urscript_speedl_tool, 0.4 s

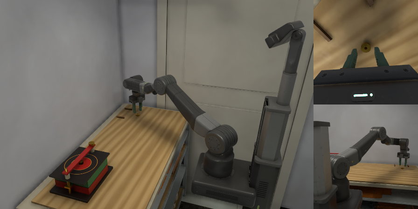R -136 839 1661, 0 100 0, 75 0 66, 44. Base. Camera 896, 0 43 90, 100 0 0

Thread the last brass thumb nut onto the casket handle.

speedl(in_tool([-0.003, 0.000, 0.067, 0.00, 0.00, 0.00]), a=5)
rq_move(153)
set_base([0.000, 0.000, 0.000])
